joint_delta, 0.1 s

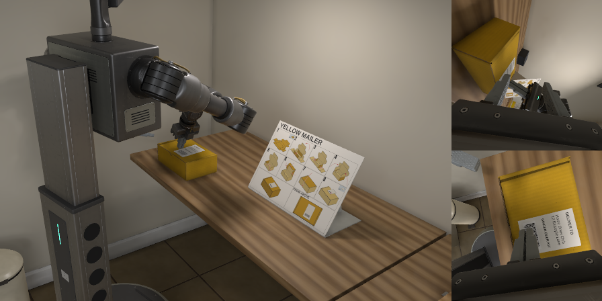R joints 60 7 -79 94 -70 -30 85, 449 75 117, 9 41 -91, 98 -22 0, 1. L joints 32 65 -98 119 36 2 -41, 423 225 164, 69 -70 -18, 21 -5 98, 60. Torso joints 806. Base. Camera -775 -1232 887, 69 60 -41, 66 -75 3

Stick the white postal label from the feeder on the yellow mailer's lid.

R550522468559500531567536 L500500500500500499500500 B500500500
